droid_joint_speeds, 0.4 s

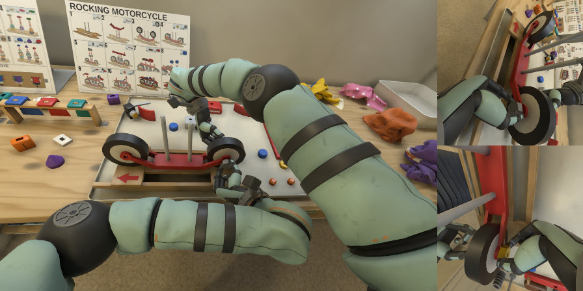R joints 118 28 -139 45 -99 152 111, 521 -226 93, -91 -40 0, 0 -1 -100, 11, tips 12 23 104, 12 56 105, 6 38 53. L joints 96 -10 -78 87 81 -157 -58, 455 -204 94, 91 -40 -5, -23 -62 75, 9, tips 13 -24 104, 13 -53 105, 5 -38 53. Torso joints 114. Base. Head -25 31. Camera 238 -39 452, 58 -36 -73, -39 -91 13

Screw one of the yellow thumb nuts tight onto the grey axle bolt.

[0.00, 0.27, 0.39, 0.24, 0.15, -0.38, 0.35, 0.82, -0.006, -0.055, 0.017, -0.009, 0.057, 0.018, 0.000, 0.000, 0.000, 0.15, 0.11, -0.07, 0.12, -0.06, 0.41, 0.06, 1.00, 0.000, 0.000, 0.000, 0.000, 0.000, 0.000, 0.000, 0.000, 0.000, 0.001, 0.000, 0.000, 0.000, 0.00, 0.00]
